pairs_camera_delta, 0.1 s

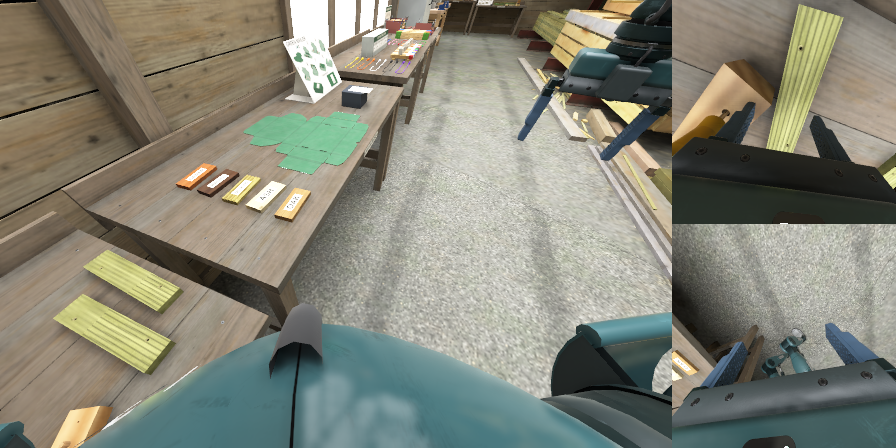R 392 -141 383, -1 67 74, 84 40 -36, 110. L -766 255 343, -2 71 70, 24 -68 69, 77. Base. Camera 502, 0 -68 -73

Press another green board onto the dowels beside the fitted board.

R: position x=-3 y=-1 z=+0 rotation rx=-0.1 ry=+0.2 rz=-0.1 | L: position x=+6 y=+5 z=+17 rotation rx=+2.2 ry=+1.2 rz=-1.0 grip=-1 | base forward=+0 left=+0 turn_left=+0.0
